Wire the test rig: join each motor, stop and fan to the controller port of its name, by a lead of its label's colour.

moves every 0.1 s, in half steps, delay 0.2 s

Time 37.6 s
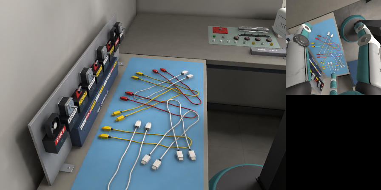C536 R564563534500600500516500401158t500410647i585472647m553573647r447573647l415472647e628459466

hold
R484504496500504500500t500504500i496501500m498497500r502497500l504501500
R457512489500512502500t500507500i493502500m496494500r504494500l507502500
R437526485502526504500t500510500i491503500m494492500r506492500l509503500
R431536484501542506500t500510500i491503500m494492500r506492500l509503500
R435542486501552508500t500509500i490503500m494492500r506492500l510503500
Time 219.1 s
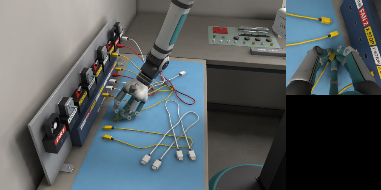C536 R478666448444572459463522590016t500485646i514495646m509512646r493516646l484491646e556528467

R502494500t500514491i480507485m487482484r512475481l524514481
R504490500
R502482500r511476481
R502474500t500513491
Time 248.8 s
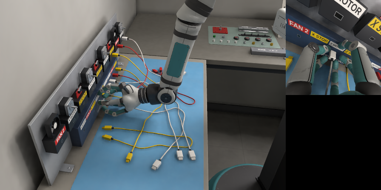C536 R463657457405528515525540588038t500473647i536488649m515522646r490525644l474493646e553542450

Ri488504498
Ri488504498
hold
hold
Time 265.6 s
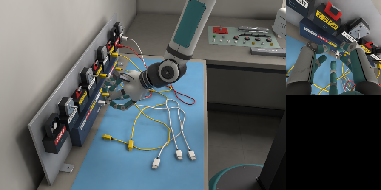C536 R473637435423558525544520588041t500472646i527491646m516523646r483524646l473490647e563509431

R490562461489504489500
R494550479494502495500
R499526494496500498500
R502506500
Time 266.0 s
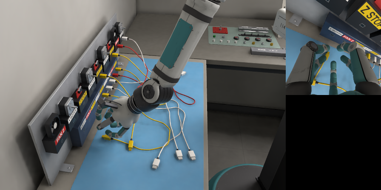C536 R469655419434571524552521583042t500471646i527491646m517523646r483524646l472491647e561524422

R502496504
hold
hold
hold
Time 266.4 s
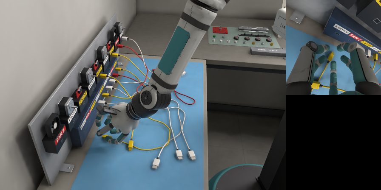C536 R469657418434572523552522582042t500471646i527491646m517524646r483524646l472491647e560525422

hold
R502496504
hold
R502498504
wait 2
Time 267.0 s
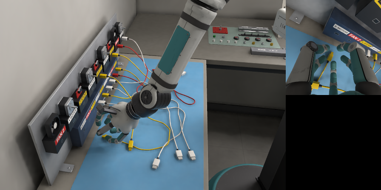C536 R469657418434572523552522582042t500471646i527491646m517524646r483524646l472491647e560525423

R501506510500498500500
R502518518500496500500
R502524514
R503522506
R504520502
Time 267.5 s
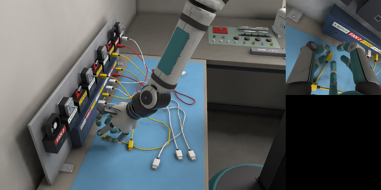C536 R469660420434572522551521583042t500471646i527491646m517524646r483524646l472491647e559527424

R502516502t500501500i499500500m499500500r500499500l502500500
R504512502t500504500i495501500m497497500r502496500l505501500
R504506502t500508500i492502500m495494500r504494500l507502500
R504506500t500510500i490503500m494492500r505492500l509504500
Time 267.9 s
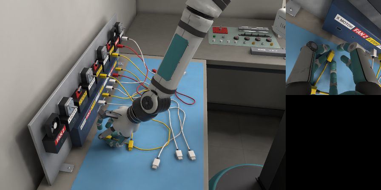C536 R469664420434572522551521583041t500472646i527491646m517524646r484523646l474491646e559530424

R504504500t500511500i490504500m494491500r505491501l509504500
R504504500t500500499i497501498m499498498r500498499l502502498
R504504502t500504495i490503492m495492493r504491493l509505492
R504502502t500511491i482506485m489485486r509482485l519509485
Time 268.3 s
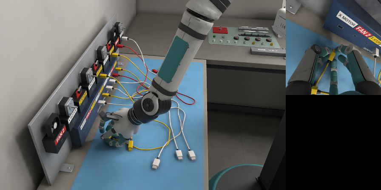C536 R470665420434572522551521583023t500482646i518494647m512516647r490518647l482492647e559531424

R506502501t500516489i478507483m486481484r512477482l524511482
Rt500512492i485505488m490486488r509480485l519512485
Ri488505491
R502494502t500509494i489504492m491488490r507481487
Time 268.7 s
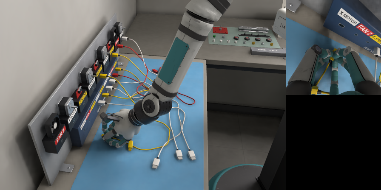C536 R470666420434572522551521583009t500488641i506497638m506508639r496514642l488491642e559532423

R502488502
R502480502r506481487
R502474502
R502470502
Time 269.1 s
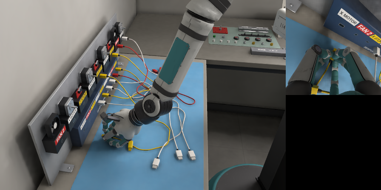C536 R470665420434572522551521583008t500488641i505498638m507508639r497514641l489491642e559531423

R502472502
R502480502
hold
hold
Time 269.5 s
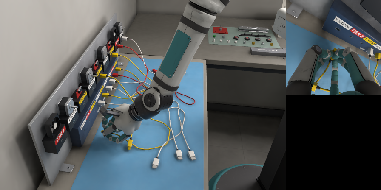C536 R470660420434572522551522583008t500488641i505498638m507508639r497514641l489491642e560526424

R500498502
Rl518513485
R501488508500498502500
R501466522502496504500
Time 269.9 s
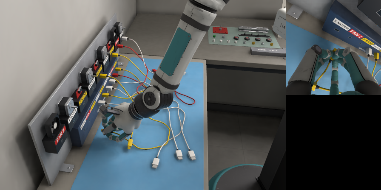C536 R471659420434572522551521583008t500488641i505498638m507508639r497514641l489491642e560525424

R501456546502492504500
R497470574499484506500r505481487
R492492588499482506500
R484510585497486506500
